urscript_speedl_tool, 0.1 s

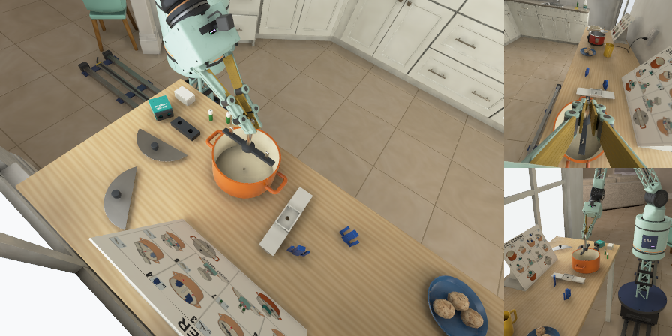R 47 446 380, 56 70 -44, -61 -1 -79, 11. Base. Camera 1539, 10 86 50, 99 -12 0

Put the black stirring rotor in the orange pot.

speedl(in_tool([-0.035, -0.002, 0.025, 0.00, 0.00, 0.00]), a=5)
rq_move(255)
set_base([0.000, 0.000, 0.00])
